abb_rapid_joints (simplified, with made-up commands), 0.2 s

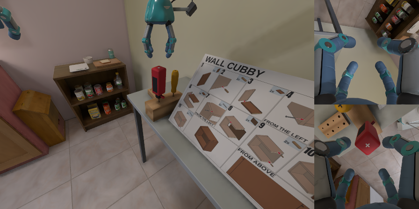R joints 108 32 -115 71 124 -65 -73, 548 -130 281, 3 -2 -100, -49 87 -3, 64, tips 0 -39 123, 39 0 124, 0 39 123, -39 0 123. L joints 69 62 -56 125 58 -88 -15, 488 223 344, 58 0 -82, -1 100 0, 46, tips 0 30 123, 30 0 123, 0 -30 123, -30 0 123. Torso joints 581. Base. Head -15 38. Camera 160 -22 368, 77 -20 -61, -25 -97 0
T_ROB_R: MoveAbsJ [108.2,32.1,-114.7,70.8,123.6,-64.8,-72.6], v10, fine, tool0;
T_ROB_R: g_MoveTo 64.2;
T_ROB_R: Set_thumb [0.0,-39.0,123.0];
T_ROB_R: Set_index [38.9,0.0,123.6];
T_ROB_R: Set_middle [0.0,38.6,123.5];
T_ROB_R: Set_ring [-38.9,0.0,123.3];
T_ROB_L: MoveAbsJ [68.9,61.8,-55.9,124.8,58.1,-88.3,-14.7], v10, fine, tool0;
T_ROB_L: g_MoveTo 46.1;
T_ROB_L: Set_thumb [0.0,29.7,122.9];
T_ROB_L: Set_index [30.1,0.0,122.5];
T_ROB_L: Set_middle [0.0,-29.8,122.9];
T_ROB_L: Set_ring [-29.5,0.0,122.9];
Set_torso [580.7];
Set_base [0.0,0.0,0.0];
Set_head [-14.6,37.5];

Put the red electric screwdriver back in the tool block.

T_ROB_R: MoveAbsJ [109.5,32.2,-115.3,70.6,125.1,-65.4,-73.3], v50, fine, tool0;
T_ROB_R: g_MoveTo 64.6;
T_ROB_R: Set_thumb [0.0,-39.5,122.9];
T_ROB_R: Set_index [39.0,0.0,123.6];
T_ROB_R: Set_middle [0.0,38.8,123.4];
T_ROB_R: Set_ring [-39.0,0.0,123.2];
T_ROB_L: MoveAbsJ [69.0,61.8,-55.9,124.7,58.1,-88.4,-14.7], v10, fine, tool0;
T_ROB_L: Set_thumb [0.0,30.1,122.9];
T_ROB_L: Set_index [30.8,0.0,122.5];
T_ROB_L: Set_middle [0.0,-29.9,122.9];
T_ROB_L: Set_ring [-30.1,0.0,122.9];
Set_head [-14.4,37.5];
